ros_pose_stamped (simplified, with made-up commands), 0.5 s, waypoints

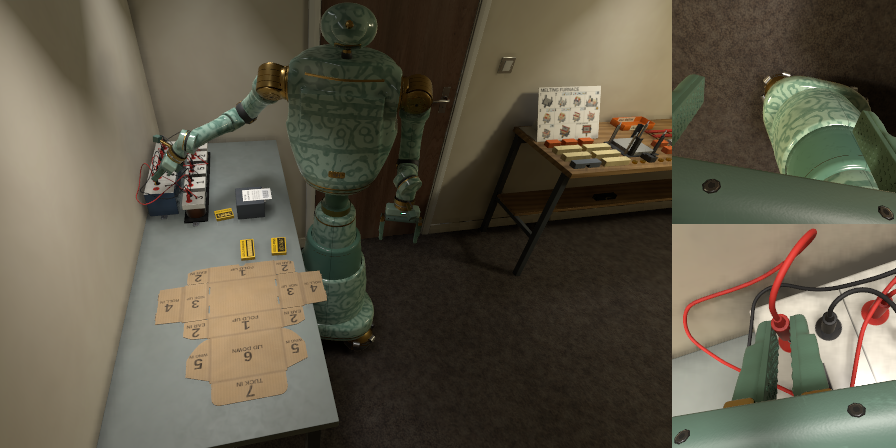R 120 -691 167, 12 -69 -72, -98 -18 1, 11. L 283 237 122, 19 0 -98, 0 -100 0, 110. Base. Camera 1352 53 1036, -77 -3 -64, -8 99 6
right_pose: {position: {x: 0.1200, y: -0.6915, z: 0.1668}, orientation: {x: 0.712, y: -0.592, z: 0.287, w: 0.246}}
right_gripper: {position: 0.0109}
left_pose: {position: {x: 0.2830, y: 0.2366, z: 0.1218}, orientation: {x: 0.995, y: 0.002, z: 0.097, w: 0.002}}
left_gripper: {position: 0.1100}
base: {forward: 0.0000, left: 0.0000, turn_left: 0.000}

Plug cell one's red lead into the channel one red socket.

right_pose: {position: {x: 0.1190, y: -0.6913, z: 0.1542}, orientation: {x: 0.712, y: -0.593, z: 0.286, w: 0.246}}
right_gripper: {position: 0.0004}
left_pose: {position: {x: 0.2829, y: 0.2367, z: 0.1217}, orientation: {x: 0.995, y: 0.002, z: 0.097, w: 0.003}}
base: {forward: 0.0001, left: 0.0001, turn_left: 0.000}
